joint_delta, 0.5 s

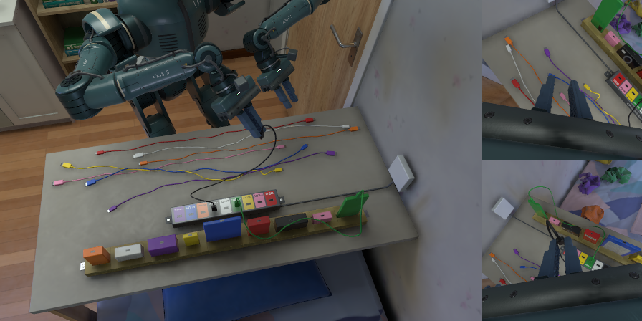R joints 112 35 -90 98 73 -74 57, 580 -107 338, 69 13 -71, 18 -98 0, 10. L joints 100 35 -95 122 55 -91 98, 490 117 200, 67 11 -74, 18 -98 1, 23. Torso joints 410. Base. Camera 958 -489 1052, -40 35 -85, 65 76 0

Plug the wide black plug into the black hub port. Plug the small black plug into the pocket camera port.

R476450475454448491572490 L500500500499500500500500 B500500500
